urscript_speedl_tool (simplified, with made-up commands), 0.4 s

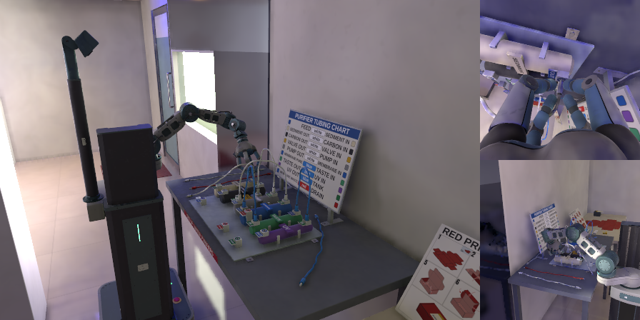R 51 617 1671, 27 77 -58, 94 -35 -2, 24, tips 0 -22 158, 21 0 158, 0 22 157, -22 0 157. Base. Camera 728, -1 32 95, 100 2 0

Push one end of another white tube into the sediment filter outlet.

speedl(in_tool([-0.003, 0.000, 0.000, -0.03, 0.06, 0.07]), a=5)
rq_move(216)
set_thumb([0.000, 0.000, 0.000])
set_index([0.000, 0.000, 0.000])
set_middle([0.000, 0.000, 0.000])
set_ring([0.004, 0.000, 0.000])
set_base([0.000, 0.000, 0.000])
